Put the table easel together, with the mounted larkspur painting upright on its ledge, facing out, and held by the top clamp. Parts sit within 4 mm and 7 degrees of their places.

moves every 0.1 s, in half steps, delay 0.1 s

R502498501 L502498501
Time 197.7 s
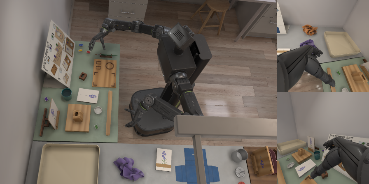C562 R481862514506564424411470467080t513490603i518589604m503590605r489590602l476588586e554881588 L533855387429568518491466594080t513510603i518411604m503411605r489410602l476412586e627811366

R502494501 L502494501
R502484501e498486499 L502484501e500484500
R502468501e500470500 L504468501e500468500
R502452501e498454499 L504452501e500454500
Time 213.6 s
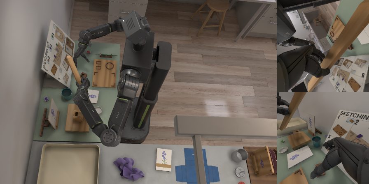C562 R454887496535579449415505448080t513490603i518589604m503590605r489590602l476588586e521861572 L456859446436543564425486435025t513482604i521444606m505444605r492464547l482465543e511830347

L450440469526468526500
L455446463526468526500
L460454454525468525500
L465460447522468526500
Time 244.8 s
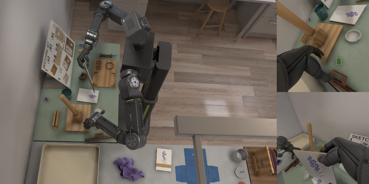C562 R465847465534567434409505459001t513530604i519545605m506544605r492536547l482535543e492829575 L481906387531594485585465461067t513501605i520421606m505421605r492466556l482467550e544828344

L493496486519538486500e479502498
L495500485518538488500e477502497
L498504482520538488500
L501508481521538491500
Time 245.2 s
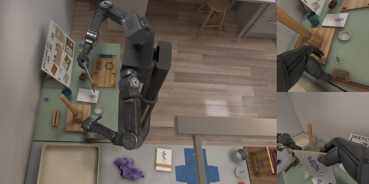C562 R465847465534567434409505459001t513530604i519545605m506544605r492536547l482535543e492829575 L479905385537592487570463439067t513501605i520421606m505421605r492466556l482467550e539828344

L506510481521538491500
Rm498493496 L508512480522536494500
L511514478524536494500
L513516479526534495500
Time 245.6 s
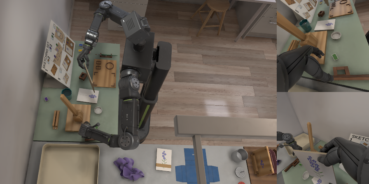C562 R465847465534567434409506459001t513530604i519545605m505544605r492536547l482535543e492829575 L480907381539591490551469420067t513501605i520421606m505421605r492466556l482467550e535827343

Rm500495498 L516518481527534496500e484520507
L520520482529532497500e486524507
L520520487529530497500e486528509
L520520488529526497500e484526509
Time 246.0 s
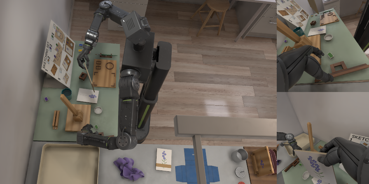C562 R465847465534567434409505459001t513530604i519545605m504544605r492536547l482535543e492829575 L483911377541591499530485406067t513501605i520421606m505421605r492466556l482467550e532831344

L516516493525520497500e482520508
L512510496518514498500e484516507
L509506499512508498500e490508504
L506502500e495504502
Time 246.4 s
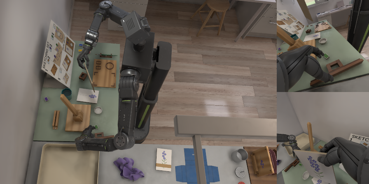C562 R465847465534567434409505459001t513530604i519545605m504544605r492536547l482535543e492829575 L485914376542590507519498402067t513501605i520421606m505421605r492466556l482467550e529834345

hold
hold
Rt500513495m500494497
hold
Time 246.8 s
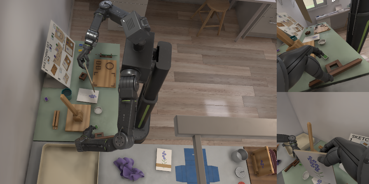C562 R465847465534567434409506459001t513530604i519545605m504544605r492536547l482535543e492829575 L485914376543590508518500402067t513501605i520421606m505421605r492466556l482467550e529834346

L504504501t500495500i500504500m500505500
L507512503
L512524503i500504500e495506502
L516536502497500501500t500495500m500502500r500500499l500500499e494510504
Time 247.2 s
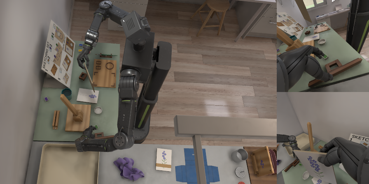C562 R465847465534567434409506459001t512530604i519545605m505544605r492536547l482535543e492829575 L486915376543590508518500402060t513497605i520424606m505424605r492466556l482467550e529835346

L518542503t499500500m501500500
L517542505m501500500
L516534504m500499500
L512524503t500501500l500500501
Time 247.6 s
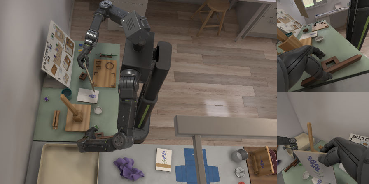C562 R465847465534567434409506459001t512530604i519545605m505544605r492536547l482535543e492829575 L488922377543590507518500402057t513495605i520425606m506426605r492466555l482467550e529838347

L507514503m499500500
L506506502
hold
hold
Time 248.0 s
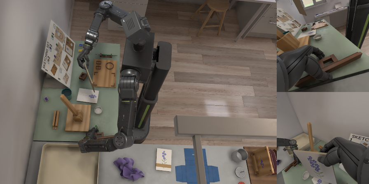C562 R465847465534567434409505459001t512530604i519545605m505544605r492536547l482535543e492829575 L490926377543590507518500402058t512496605i520425606m505425605r492466555l482467550e529840348

Lt500498500i500502500m500503501
Lt500496500i500504500m500505501
Lt500496500i500504500m500505500
Lt500496500i500504500m500505500
Lt500496500i500504500m500505500
